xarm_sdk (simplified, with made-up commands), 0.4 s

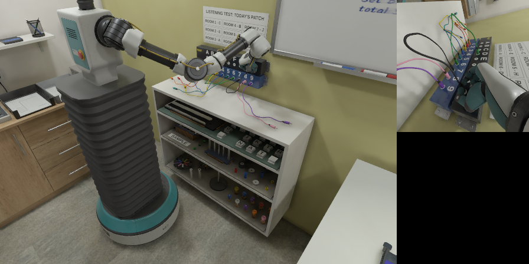R 580 -459 1041, 61 -2 -79, -4 100 -5, 1, tips 21 34 107, 19 56 108, 6 45 63, -10 43 56, -22 42 50. Base. Camera -526 -1111 1549, 59 56 -58, 67 -74 -3
arm.set_servo_cartesian([579.8, -458.7, 1041.4, -176.5, 37.6, -175.7])
arm.set_gripper_position(10)
arm.move_thumb(20.8, 34.3, 107.1)
arm.move_index(18.9, 56.2, 107.9)
arm.move_middle(6.4, 44.8, 62.7)
arm.move_ring(-10.4, 43.3, 56.1)
arm.move_little(-21.9, 42.2, 50.5)
base.move(0.0, 0.0, 0.0)

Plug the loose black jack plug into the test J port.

arm.set_servo_cartesian([582.7, -459.5, 1041.3, -176.5, 37.7, -175.8])
arm.set_gripper_position(0)
arm.move_thumb(19.0, 45.8, 100.9)
arm.move_index(20.5, 45.3, 100.9)
arm.move_middle(6.4, 44.7, 62.7)
arm.move_ring(-10.5, 43.4, 56.2)
arm.move_little(-21.4, 42.2, 50.4)
